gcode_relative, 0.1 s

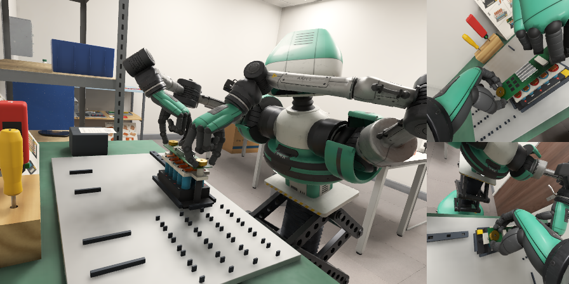R 510 -81 126, 0 0 -100, -82 57 0, 29, tips 15 25 125, 24 68 125, 7 69 125, -10 40 66, -21 39 60. L 509 85 125, 0 1 -100, -99 13 0, 30, tips 16 -24 124, 24 -69 125, 6 -69 125, -10 -40 66, -22 -39 60. Base. Camera 821 586 313, -54 -81 -24, -84 52 13

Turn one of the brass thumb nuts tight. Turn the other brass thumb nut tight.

T1 G91 G1 X0.4 Y0.2 Z-0.4 A0.2 B-0.2 C-0.5 S21.3
T1 M100 (thumb) -0.1 3.0 0.0
T1 M100 (index) 0.0 -4.0 0.0
T1 M100 (middle) 0.0 -2.5 0.0
T2 G91 G1 X0.0 Y0.0 Z0.0 A0.0 B0.0 C0.0 S29.6
